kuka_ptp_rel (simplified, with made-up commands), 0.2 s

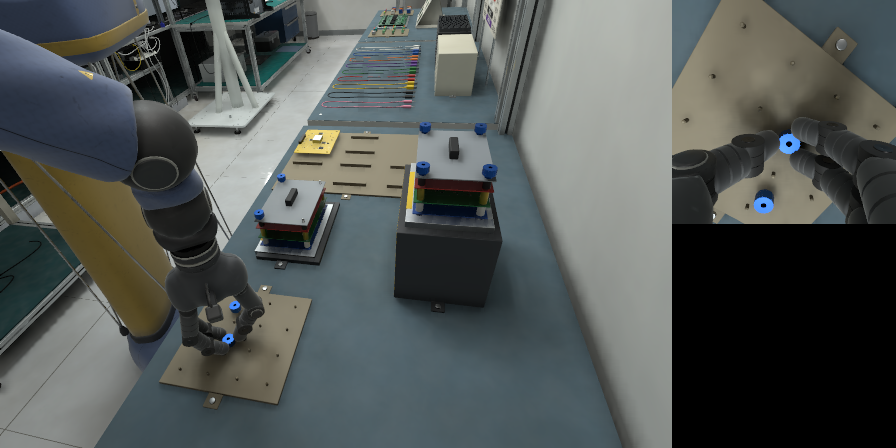R joints 65 89 -108 112 -50 -15 -87, 393 -648 26, -1 1 -100, -97 -26 1, 9, tips 0 -15 177, 15 16 178, -15 16 178. Torso joints 894. Base. Camera 570 -1029 538, 3 78 -62, 99 -10 -7

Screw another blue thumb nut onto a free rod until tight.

GRIP(6.4)
SET_thumb({thumb_x 0.0, thumb_y 0.1, thumb_z -0.7})
SET_index({index_x 0.0, index_y -1.5, index_z 0.0})
SET_middle({middle_x 0.0, middle_y 0.1, middle_z 0.3})
